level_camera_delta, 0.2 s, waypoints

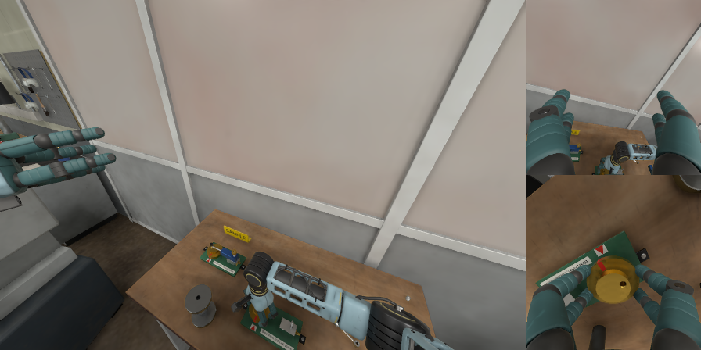R -10 683 282, 0 100 0, -57 0 82, 56, tips 20 -36 130, 19 36 131, -19 36 131, -19 -36 131. L -279 116 268, 62 7 78, 73 -41 -55, 112, tips 19 66 131, 19 -66 131, -19 -66 131, -19 66 131. Base. Camera 736, 0 50 86, 100 0 0

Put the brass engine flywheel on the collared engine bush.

R500504502502500500485t499534490i502449475m502449476r502551477 L499500500500500500500 B500500500
